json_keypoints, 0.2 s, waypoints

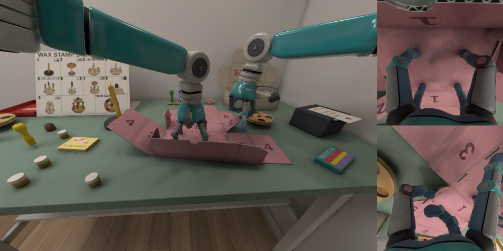R 561 -191 905, 2 15 -99, 14 98 15, 0, tips 0 -22 112, 97 0 107, 0 -17 79, -98 0 107. L 497 -30 865, 0 0 -100, -60 80 -1, 95, tips 0 54 123, 54 0 123, 0 -54 123, -54 0 123. Base. Head -3 30. Camera 163 -4 1107, 87 -5 -50, -5 -100 0
{"right": {"points": [558.8, -209.4, 1023.5, 559.6, -201.3, 903.3, 562.3, -181.7, 906.3], "thumb": [0.0, -21.5, 111.6], "index": [97.4, 0.0, 107.3], "middle": [0.0, -17.5, 78.7], "ring": [-97.9, 0.0, 106.9]}, "left": {"points": [496.8, -29.4, 985.0, 462.7, 15.7, 864.6, 531.8, -75.7, 865.3], "thumb": [0.0, 54.0, 122.7], "index": [54.1, 0.0, 123.3], "middle": [0.0, -54.0, 123.4], "ring": [-53.9, 0.0, 123.3]}, "base": [0.0, 0.0, 0.000], "head": [-0.053, 0.524]}

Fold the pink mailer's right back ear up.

{"right": {"points": [560.3, -215.9, 1022.2, 560.6, -207.3, 902.1, 563.3, -187.7, 905.2], "thumb": [0.0, -19.8, 111.2], "index": [99.3, 0.0, 104.5], "middle": [0.0, -17.6, 78.7], "ring": [-99.3, 0.0, 105.6]}, "left": {"points": [497.0, -28.6, 965.4, 461.6, 16.4, 845.5, 530.4, -75.0, 845.4], "thumb": [0.0, 54.0, 122.6], "index": [59.0, 0.0, 124.3], "middle": [0.0, -54.4, 122.9], "ring": [-59.0, 0.0, 124.3]}}
